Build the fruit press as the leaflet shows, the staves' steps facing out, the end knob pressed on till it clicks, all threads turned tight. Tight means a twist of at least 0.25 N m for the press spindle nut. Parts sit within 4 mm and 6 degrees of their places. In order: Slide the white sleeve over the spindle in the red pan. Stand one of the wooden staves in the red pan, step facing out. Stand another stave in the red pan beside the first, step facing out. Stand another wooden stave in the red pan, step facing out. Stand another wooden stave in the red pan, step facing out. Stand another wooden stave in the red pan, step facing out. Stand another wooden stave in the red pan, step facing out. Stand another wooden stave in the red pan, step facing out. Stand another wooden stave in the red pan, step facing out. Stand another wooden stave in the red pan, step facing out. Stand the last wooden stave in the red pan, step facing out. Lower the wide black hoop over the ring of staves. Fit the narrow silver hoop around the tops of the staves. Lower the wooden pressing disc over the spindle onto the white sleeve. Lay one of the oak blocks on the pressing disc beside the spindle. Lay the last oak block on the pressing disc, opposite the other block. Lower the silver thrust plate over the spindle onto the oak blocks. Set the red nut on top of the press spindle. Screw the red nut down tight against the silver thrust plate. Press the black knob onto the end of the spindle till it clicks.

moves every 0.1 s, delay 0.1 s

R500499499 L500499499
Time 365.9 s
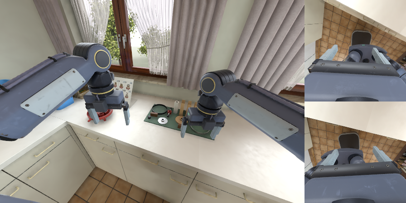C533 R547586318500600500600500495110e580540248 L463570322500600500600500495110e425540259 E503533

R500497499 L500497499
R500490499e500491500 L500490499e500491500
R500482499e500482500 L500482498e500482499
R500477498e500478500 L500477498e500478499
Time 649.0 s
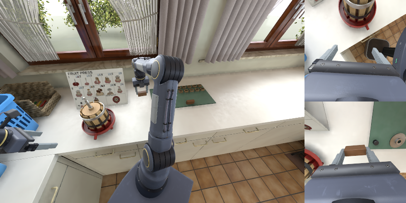C546 R479627396501600501597499523065e513543329 L382613300519591538589500455110e407547210 E441546

R444478473500502500500
R443479472499502500500
R443480471499502501500
R444481470500502501500
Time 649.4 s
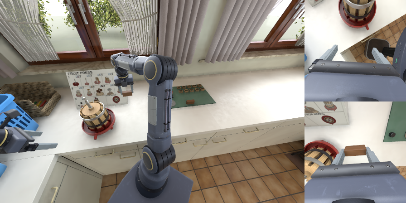C546 R454617385501600500598499519065e507543329 L382613300519591538590500455110e407547210 E441546

R444483468
R445485468500501500500
R443486467500502500500
R446489468
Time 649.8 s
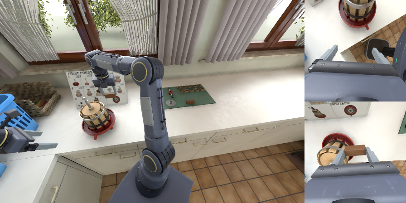C546 R429610372500600500599500517065e495545330 L382613300519591538590500455110e407547210 E441546

R452492471
R462496477500501501500
R477501486
R491506494e492505504
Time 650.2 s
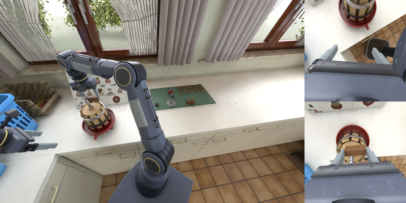C546 R409607360500600500599500515065e481549329 L382613300519591538590500455110e407547210 E441546

R498507498
R500506499
R501503499
R501501499
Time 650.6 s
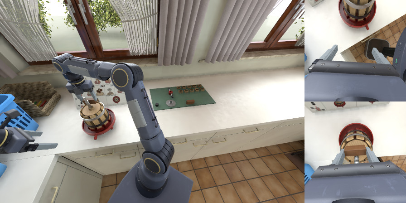C546 R406610359500600500599500515065e479550330 L382613300519591538589500455110e407547210 E441546

hold
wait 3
R502499499
hold
hold
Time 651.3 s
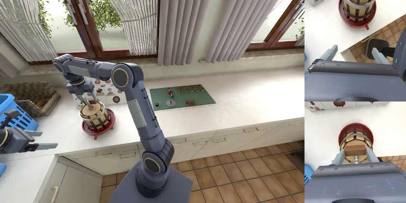C546 R406610359500600500599500515065e480550330 L382613300519591538589500455110e407547210 E441546

hold
R501500499
R502501499
R502503499
R502506499
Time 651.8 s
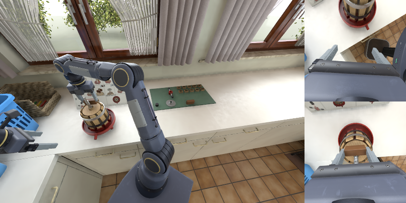C546 R407611359500600500599500515065e480550330 L382613300519591538589500455110e407547210 E441546

R501508499
R501508499
R501505499
hold
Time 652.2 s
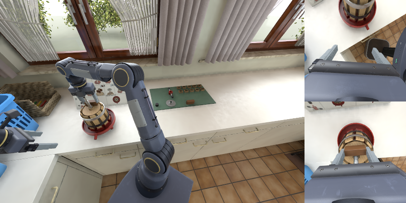C546 R407614359500600500599500515065e480550331 L382613300519591538589500455110e407547210 E441546

hold
hold
R501499499500500500513
hold
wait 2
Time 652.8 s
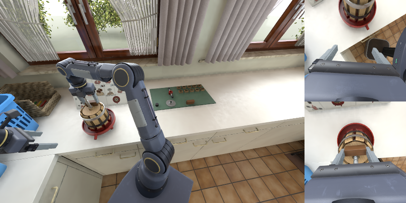C546 R407614359500600500599500515070e480550331 L382613300519591538589500455110e407547210 E441546

hold
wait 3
R501491499
R501483499500500500510
R503481501
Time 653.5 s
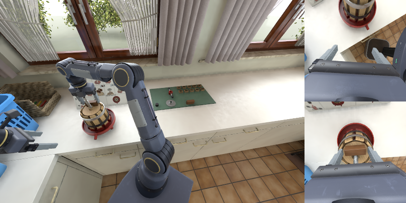C546 R407613359500600500599500515078e480550331 L382613300519591538589500455110e407547210 E441546

R508485504
R522490514
R536494523
R549500531
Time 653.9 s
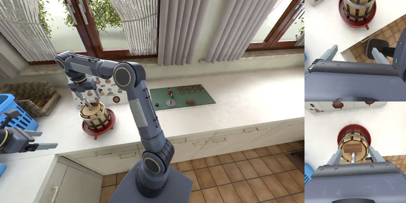C546 R411607362500600500599500515088e483548330 L382613300519591538589500455110e408547210 E441546

R554504534500499500500
R558508536
R558510534
R558513533
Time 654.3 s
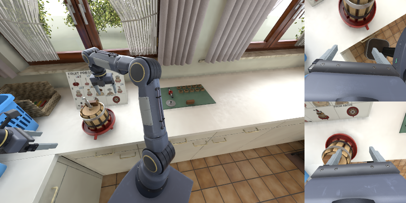C546 R433609376500600500599500516088e497545331 L382613300519591538589500455110e407547210 E441546

R559515531501499500500
R561517529
R560517526500499499500
R561518523500498499500
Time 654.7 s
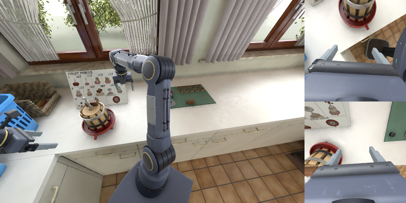C546 R458616390499600500599501517088e508543330 L382613300519591538589500455110e407547210 E441546

R562519521
R563520518500499500500
R564519516500499500500
R566519513
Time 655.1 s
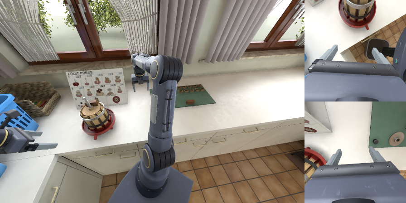C546 R484624399500600500598500519088e514544330 L382613300519591538589500455110e407547210 E441546

R565518510501499500500
R566517508e515506506
R566516506500498499500e516508507
R566515504
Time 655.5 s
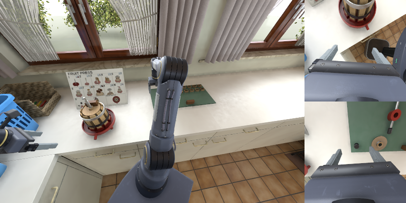C546 R512632405500600500598500520088e519546332 L382613300519591538589500455110e407547210 E441546

R567514502500499500500
R568511500501499500500
R568510499
R569509498
